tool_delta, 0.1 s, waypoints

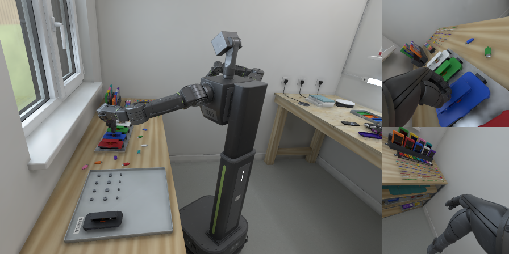R 150 442 1737, 1 100 0, -65 0 76, 81, tips 13 -11 103, 20 90 104, 5 89 105, -8 34 55, -18 33 50. L -442 659 1285, 0 100 0, 6 0 -100, 0, tips 12 -37 102, 19 -43 103, 5 -44 103, -8 -33 51, -18 -33 46. Base. Camera 1525, 3 42 91, 100 -8 0

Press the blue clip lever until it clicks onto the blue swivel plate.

R500500500500500499499t500500500m500500500r500500499l500500499 L499501484500500499506t500507503i501495502m500496502r500499504l500500505 B500500500
